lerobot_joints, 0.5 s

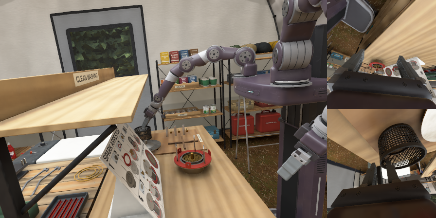R joints 18 78 14 48 3 4 -3, 665 -388 868, 54 -18 -82, 31 95 0, 30. L joints 74 26 48 87 29 45 -159, 212 436 968, 24 -43 -87, 86 50 -1, 94. Torso joints 829. Base. Camera 554 886 1271, -2 -97 -23, -99 5 -10
{"right_j1.pos": 18.3, "right_j2.pos": 78.4, "right_j3.pos": 14.5, "right_j4.pos": 48.2, "right_j5.pos": 3.3, "right_j6.pos": 4.3, "right_j7.pos": -3.2, "right_grip.pos": 31, "left_j1.pos": 74.2, "left_j2.pos": 25.7, "left_j3.pos": 48.0, "left_j4.pos": 86.6, "left_j5.pos": 29.3, "left_j6.pos": 45.2, "left_j7.pos": -159.4, "left_grip.pos": 100, "t1.pos": 828.8, "forward.pos": 0.0, "left.pos": 0.0, "turn_left.pos": 0.0}

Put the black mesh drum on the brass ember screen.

{"right_j1.pos": 18.3, "right_j2.pos": 82.8, "right_j3.pos": 13.3, "right_j4.pos": 44.9, "right_j5.pos": 2.8, "right_j6.pos": 4.5, "right_j7.pos": -2.8, "right_grip.pos": 31, "left_j1.pos": 74.2, "left_j2.pos": 25.7, "left_j3.pos": 48.0, "left_j4.pos": 86.6, "left_j5.pos": 29.4, "left_j6.pos": 45.2, "left_j7.pos": -159.5, "left_grip.pos": 100, "t1.pos": 828.8, "forward.pos": 0.1, "left.pos": -0.1, "turn_left.pos": 0.0}
